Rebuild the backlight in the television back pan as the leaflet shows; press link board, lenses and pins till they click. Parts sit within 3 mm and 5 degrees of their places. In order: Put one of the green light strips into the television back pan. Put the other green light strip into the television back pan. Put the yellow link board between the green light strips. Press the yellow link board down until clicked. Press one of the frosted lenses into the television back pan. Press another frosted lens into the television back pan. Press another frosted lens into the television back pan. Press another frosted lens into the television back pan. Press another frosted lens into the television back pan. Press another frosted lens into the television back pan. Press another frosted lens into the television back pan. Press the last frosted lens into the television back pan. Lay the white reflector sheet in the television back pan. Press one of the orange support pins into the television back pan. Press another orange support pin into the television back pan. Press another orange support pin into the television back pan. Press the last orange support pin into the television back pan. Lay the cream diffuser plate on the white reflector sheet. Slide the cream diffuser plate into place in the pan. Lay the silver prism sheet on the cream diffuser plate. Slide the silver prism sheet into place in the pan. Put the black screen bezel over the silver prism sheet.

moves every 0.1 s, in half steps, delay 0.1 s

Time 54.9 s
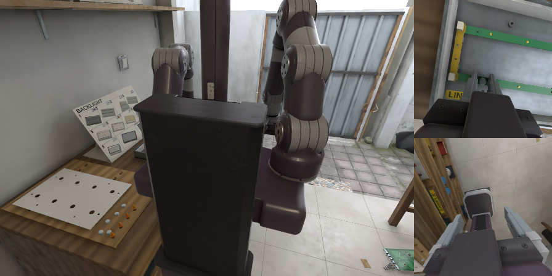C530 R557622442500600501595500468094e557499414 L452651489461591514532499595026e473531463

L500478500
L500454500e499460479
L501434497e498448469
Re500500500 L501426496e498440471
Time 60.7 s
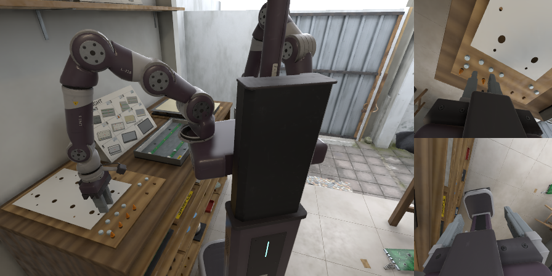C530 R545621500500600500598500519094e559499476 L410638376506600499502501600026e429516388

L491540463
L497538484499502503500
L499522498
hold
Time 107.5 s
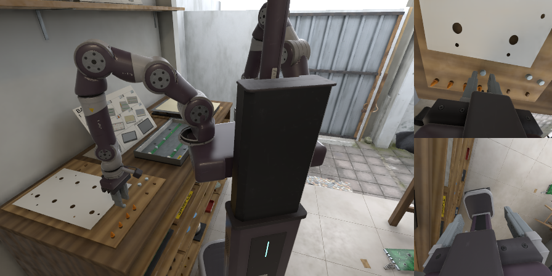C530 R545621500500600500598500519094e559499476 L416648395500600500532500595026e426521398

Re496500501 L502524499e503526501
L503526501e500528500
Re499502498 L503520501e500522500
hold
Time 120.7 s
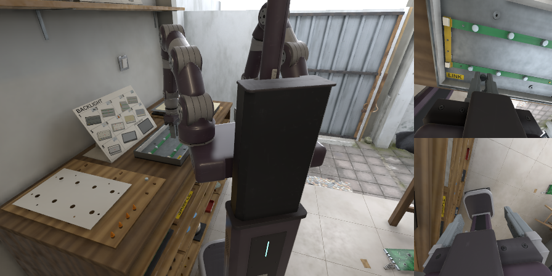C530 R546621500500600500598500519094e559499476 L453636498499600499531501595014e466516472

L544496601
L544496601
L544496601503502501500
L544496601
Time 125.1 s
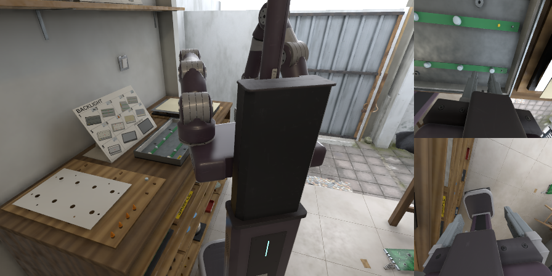C530 R546621500500600500598500519094e559499476 L472639544499600501543500590026e479539491

L465490404497538499500
L464492402498538501500
L463494399501538502500
L461494395503536501500
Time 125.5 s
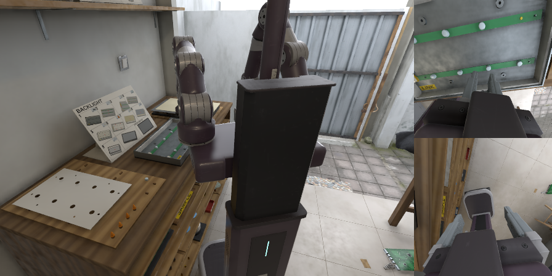C530 R546621500500600500598500519094e559499476 L464637525500600501565500576026e474526483

L461494395503536503500
L461494395503534503500
L461496395504532505500
L460498395505530507500
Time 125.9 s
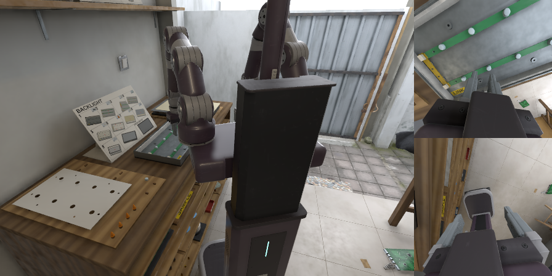C530 R546621500500600500598500519094e559499476 L456636504499600505582498557026e468517473

L460498395505528507500
L460498395505526509500
L460500395503524509500
L460500395502520512500e457490449
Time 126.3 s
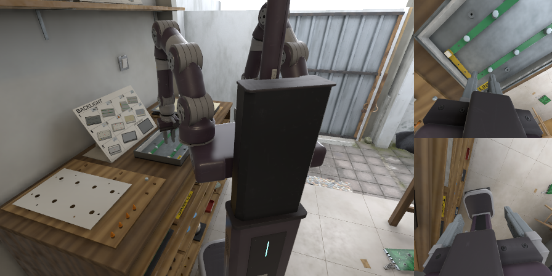C530 R545621500500600500598500519094e559499476 L447636483494599510592502540026e462512462

L455500395502516512500e456494445
L453500394501512515500e451498439
L458504392502506512500e446504436
L460504395505498509500
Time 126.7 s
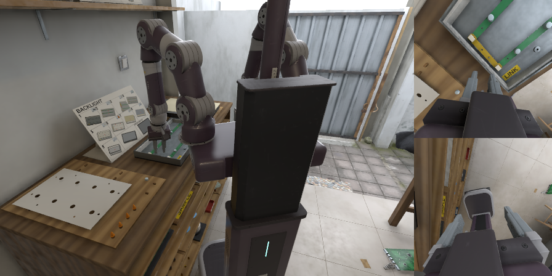C530 R546622500500600500598500519094e558499477 L439637465489599513595507530026e452511451

L461506399511488502500
L465508404515480495500
L472518419516478492500
L478530438513482494500
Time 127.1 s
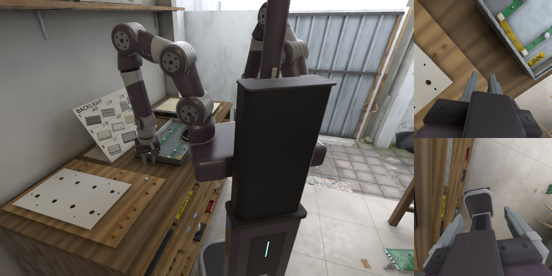C530 R545622500500600500598500519094e558499477 L431638444486597520593506536026e439513432

L488538464508490497500
L495536485502494499500
L501522496
hold
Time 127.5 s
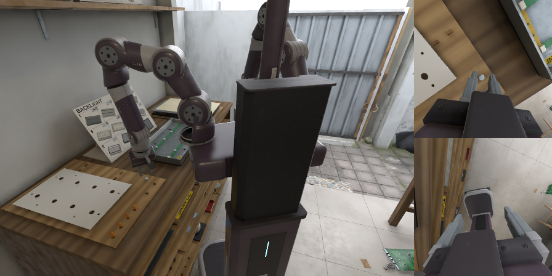C530 R545621500500600500598500519094e558499477 L427646435488596525589500545026e430521421

L501498497
hold
hold
hold
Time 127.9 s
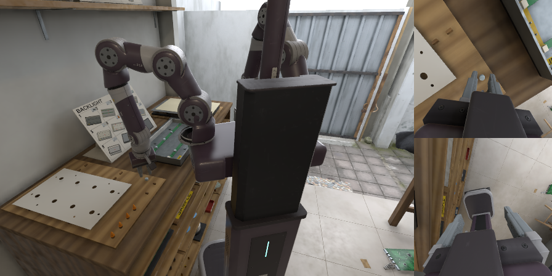C530 R545621500500600500598500519094e558499477 L427647435488596525589500545026e430522420

hold
L502512499
L501524497500502500500
L501528497
L501522497
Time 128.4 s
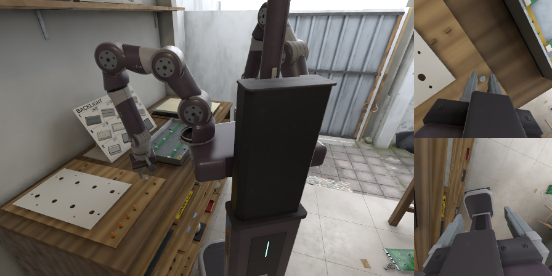C530 R545621500500600500598500519094e558499477 L427649435488596525590500544026e428525420

L504512499
hold
hold
hold
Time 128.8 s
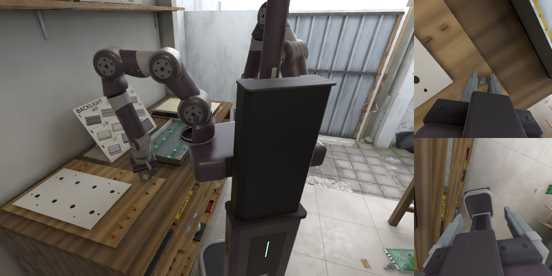C530 R545621500500600500598500519094e558499477 L427653435488596525590500544026e427528420

L502498499500500500474
hold
hold
L502498499
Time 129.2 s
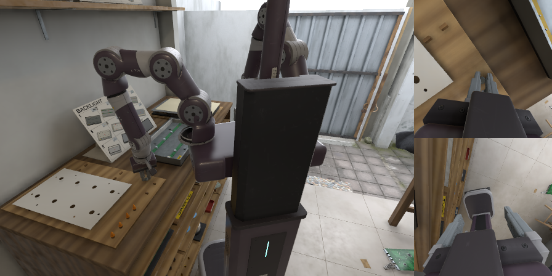C530 R545621500500600500598500519094e558499477 L427653435488596525590500544014e427528420

L502494499
L501470502
L503444509499504503500
L509430531495514504500
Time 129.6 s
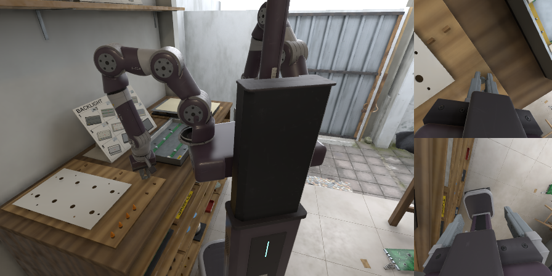C530 R545621500500600500598500519094e558499477 L427649435488596524590500544014e428526421

L513432555489522506500
L515450575486530507500
L515474586486532507500
L514488595486532507500
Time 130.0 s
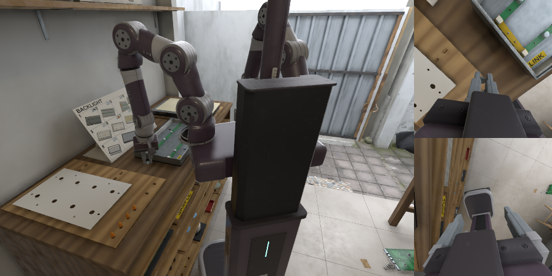C530 R546621500500600500598500519094e558499477 L429637447487597518596508528014e440512433

L516490602488530508500
L521490609495522504500
L523490610500514500500
Re502500499 L522490613503506497500e522502564
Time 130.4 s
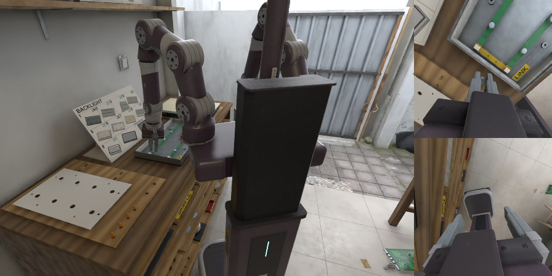C530 R545621500500600500598500519094e558499477 L433635469486598514599513510014e452511448

L523492615504500494500e522506562
Re502500499 L523494617504498494500e530514549
L526492618504496494500e534520543
L526490618504492494500
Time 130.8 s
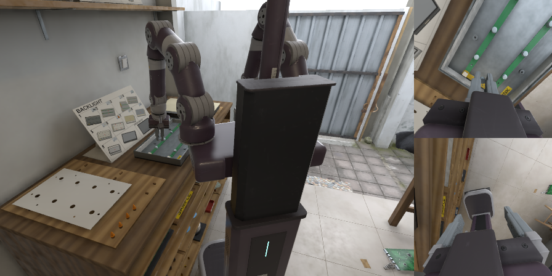C530 R545621500500600500598500519094e558499476 L436634492489598515599509510014e457512460

L525492614504490494500
L523494615504488494500
L521496616507486495500
L521496616507484495500
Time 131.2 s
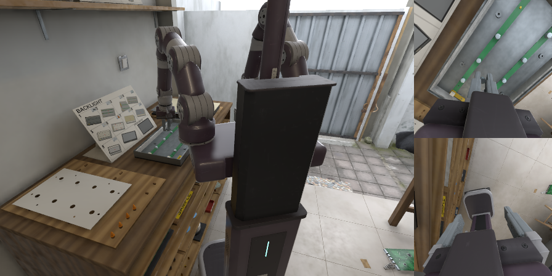C530 R546621500500600501598500519094e558499476 L441633516491598516598505518014e462517470

L520498614507484495500
L520498614508482497500
L520500614510480499500
L518502612511478501500
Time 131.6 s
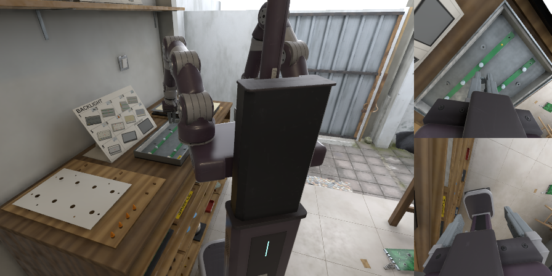C530 R546621500500600501598500519094e558499476 L444632537492598519596503529014e465526480

L516508607511480501500
L515522586509484501500
L511538562507488502500
L505544534
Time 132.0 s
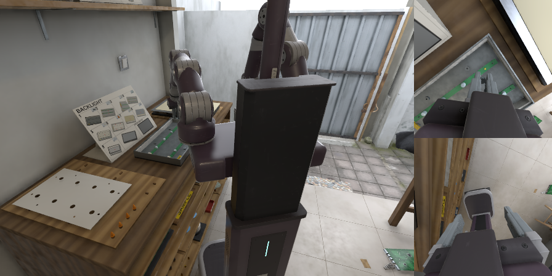C530 R546622500500600501598500519094e558499476 L448636560488597523590501543014e469539489

L502540512504496501500
L500524500
L501508497503500501500
hold
